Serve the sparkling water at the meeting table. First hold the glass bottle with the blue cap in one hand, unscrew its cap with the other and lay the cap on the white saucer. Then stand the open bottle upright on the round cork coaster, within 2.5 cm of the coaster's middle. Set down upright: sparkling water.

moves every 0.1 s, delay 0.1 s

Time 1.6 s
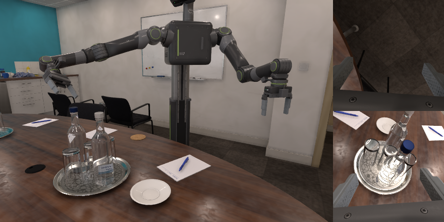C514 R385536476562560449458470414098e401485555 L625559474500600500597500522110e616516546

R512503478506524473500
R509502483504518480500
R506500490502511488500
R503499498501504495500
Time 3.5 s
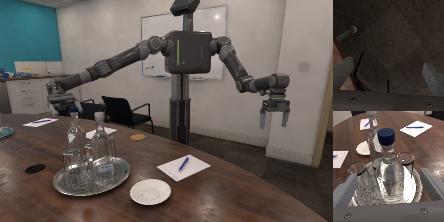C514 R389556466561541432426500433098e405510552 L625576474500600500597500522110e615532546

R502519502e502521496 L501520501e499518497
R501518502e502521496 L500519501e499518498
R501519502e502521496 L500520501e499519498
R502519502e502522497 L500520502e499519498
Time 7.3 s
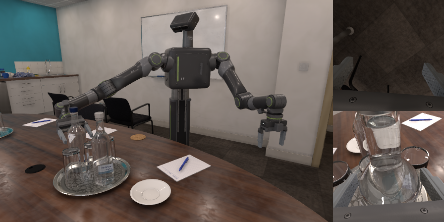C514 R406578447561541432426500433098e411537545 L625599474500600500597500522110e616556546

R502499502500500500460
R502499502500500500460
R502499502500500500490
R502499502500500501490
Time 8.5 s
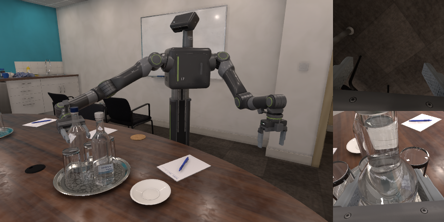C514 R406578447561540432426500433074e411538545 L625599474500600500597500522110e616556546

R502474502500500500500e502478496 L501479502e499477498
R502468502e501476496 L502477503e500476498
R501471504e501478496 L502480503e499477498
R501480503e502484495 L501487502e498483497
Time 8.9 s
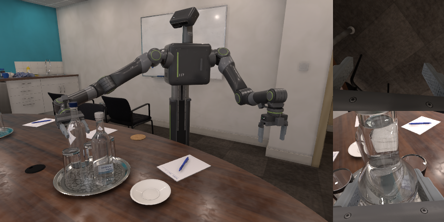C514 R406571447561541432426501433074e411530545 L624590474500600500598500522110e616548546

Re504494493 Le498491497
hold
R502495502
hold
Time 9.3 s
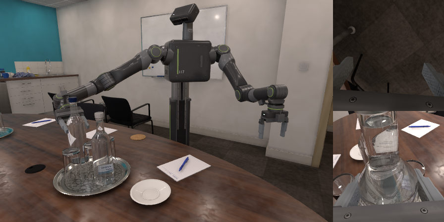C514 R405568447561541432426501433074e411526545 L624588474500600500597500522110e616545546

hold
R506495514500497500500
R512496526500493500500 L501499502
R519497538500489500500
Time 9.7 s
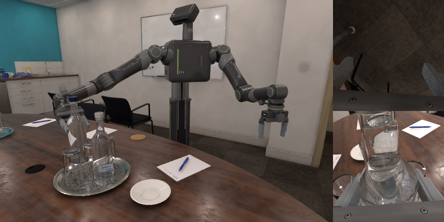C514 R406567449562541433427501432074e410526547 L624587474500600500597500522110e616545546

R525497545499486500500
R532497548499484500500
R536498546500483500500
R541498542500483500500
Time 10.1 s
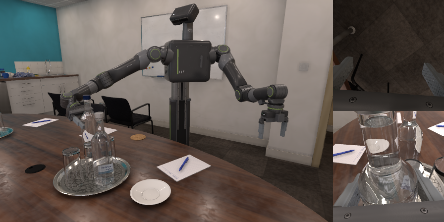C514 R417568466574540446441500419074e403525562 L624587474500600500597500522110e616545546

R545498536499484500500
R550497529499485500500
R553497522500486500500
R554497513500487500500 L501499502
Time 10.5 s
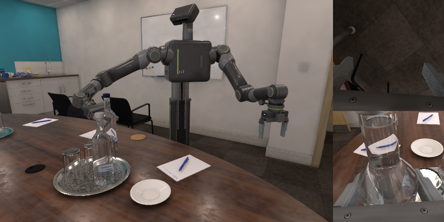C514 R436569482585541466462500407074e401525570 L624587474500600500597500522110e616545546

R555497505499489500500
R555497498499491500500
R554497495500492500500
R553496491500493500500
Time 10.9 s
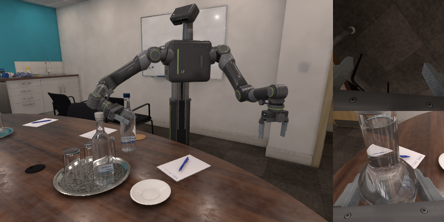C514 R459569484589541480478500402074e407534568 L625587474500600500597500522110e616545546

R553496488499494500500 L500499502499499501500
R552496486499494499500 L495500501495493504500
R551496485499495499500 L490500501492486509500
R551495484499496500500 L483500502492480517500
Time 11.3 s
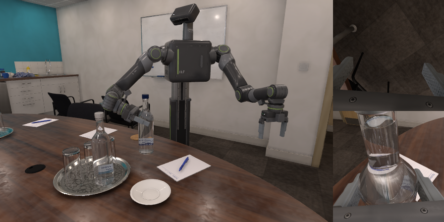C514 R482569479591541490489501401074e421547557 L624587474498600497596503526110e616546547

R550495483499496500500 L478500502494476525500
R549496482500496500500 L474500502498473531500
R549496481500497500500 L472499501501471534500
R549496481499498500500 L471498499503471535500
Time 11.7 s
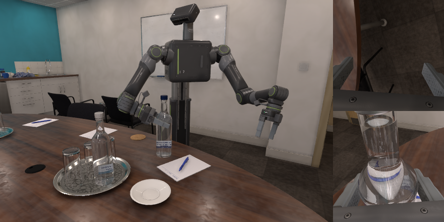C514 R505569471591541496495501400074e440556545 L614588474468593483575536556110e621551555

R549496482500497499500 L469497497505471535500
R549495482500497499500 L469497494506471536500
R549495481 L468496492507471537500
R549496482499499500500 L468495490507472537500
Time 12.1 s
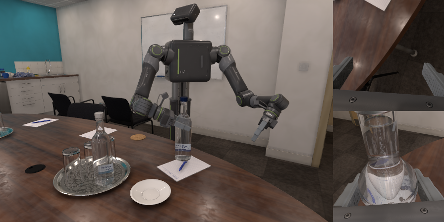C514 R527569462592540500500501400074e460557533 L601587471435569467518556581110e622556562

R549496483500498500500 L468494488507473537500
R549495484500498500500 L467494486507474537500
R549495485 L467493484506476538500
R548495487 L466493481505478538500
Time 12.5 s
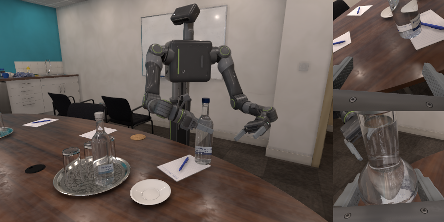C514 R549569453591540503503501400074e479552523 L587585465425533443455538581110e614563570

R545495489499500500500 L466494478505482535500
R535495492 L465495472503489523500
R524495495500500501500 L467496468501495510500
R510496498 L471497470500498503500
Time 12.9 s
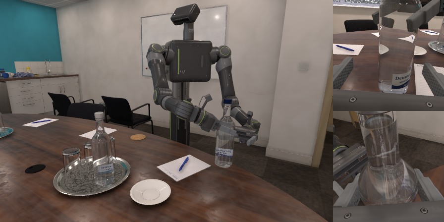C514 R569569448592540503504500400074e494543516 L572584455434503425425502566110e600564567

L475498476
R497496502 L482497483
L488497489
L495497496
